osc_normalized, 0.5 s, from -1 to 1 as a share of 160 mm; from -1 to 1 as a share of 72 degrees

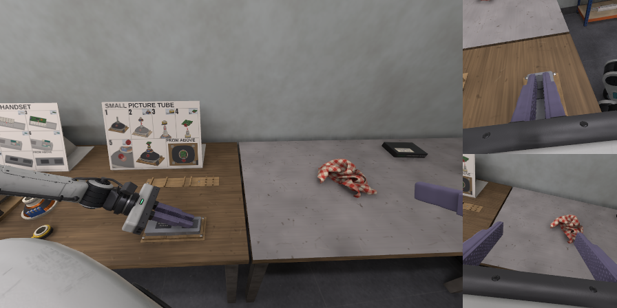R 425 -186 370, 70 46 -54, 56 -83 1, 128. L 334 285 50, 39 -72 -57, -88 -48 0, 12. Base. Head 27 39. Camera 146 39 547, 69 35 -63, 45 -89 0

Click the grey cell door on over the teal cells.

[0.000, 0.000, 0.000, 0.000, 0.000, 0.000, -1.00, 0.000, -0.002, -0.062, 0.000, 0.000, 0.000, 0.90, 0.000, 0.000, 0.000, 0.000, 0.000]
